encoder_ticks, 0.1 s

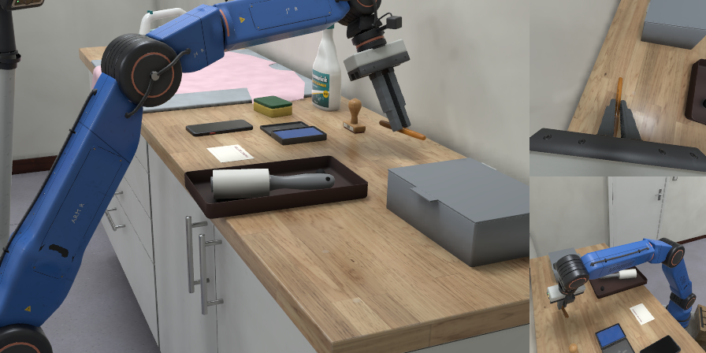R joints -54 27 58 -26 87 91, 845 523 71, 44 -14 -89, -57 -80 -16, 11. Camera 1199 -972 499, -38 86 -34, 91 41 0
1430,2350,2705,1749,3037,3087,11

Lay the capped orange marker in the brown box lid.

1429,2351,2697,1747,3043,3085,0
